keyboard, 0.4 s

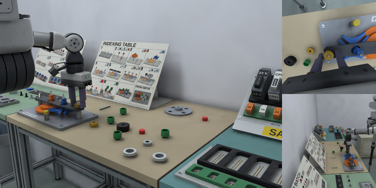R -237 297 980, 0 100 1, -83 0 55, 38. Base. Camera 368, 0 26 97, 100 2 0

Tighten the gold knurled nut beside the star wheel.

> q48
